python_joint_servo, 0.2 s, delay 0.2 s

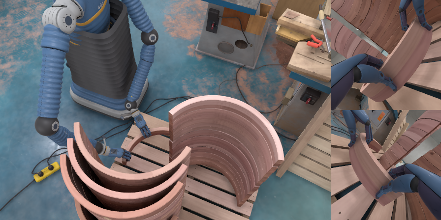R joints 29 61 -98 79 -87 -41 161, 412 -524 94, 33 10 -94, 91 25 34, 24, tips 15 24 145, 23 63 142, 6 62 142, -10 62 138. L joints 42 -7 -120 56 -44 -53 116, 471 -321 94, 46 -22 -86, -66 57 -50, 27, tips 14 -18 144, 23 -58 142, 6 -61 143, -10 -67 138. Torso joints 267. Camera 969 -1100 2172, -19 43 -88, 92 38 -1
right.servo_j([0.507, 1.071, -1.711, 1.370, -1.511, -0.707, 2.806])
right.gripper.move(0.024)
right.move_thumb(0.015, 0.024, 0.145)
right.move_index(0.023, 0.063, 0.142)
right.move_middle(0.006, 0.062, 0.142)
right.move_ring(-0.010, 0.062, 0.138)
left.servo_j([0.737, -0.121, -2.099, 0.970, -0.765, -0.929, 2.020])
left.gripper.move(0.027)
left.move_thumb(0.014, -0.018, 0.144)
left.move_index(0.023, -0.058, 0.142)
left.move_middle(0.006, -0.061, 0.143)
left.move_ring(-0.010, -0.067, 0.138)
torso.move(0.267)

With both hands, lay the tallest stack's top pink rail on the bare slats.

right.servo_j([0.492, 0.994, -1.719, 1.254, -1.543, -0.734, 2.859])
right.gripper.move(0.008)
right.move_thumb(0.017, 0.054, 0.142)
right.move_index(0.021, 0.048, 0.136)
right.move_middle(0.006, 0.051, 0.138)
right.move_ring(-0.010, 0.056, 0.135)
left.servo_j([0.681, -0.179, -2.125, 0.800, -0.846, -0.895, 2.135])
left.gripper.move(0.011)
left.move_thumb(0.021, -0.052, 0.142)
left.move_index(0.021, -0.045, 0.137)
left.move_middle(0.006, -0.052, 0.138)
left.move_ring(-0.010, -0.063, 0.136)
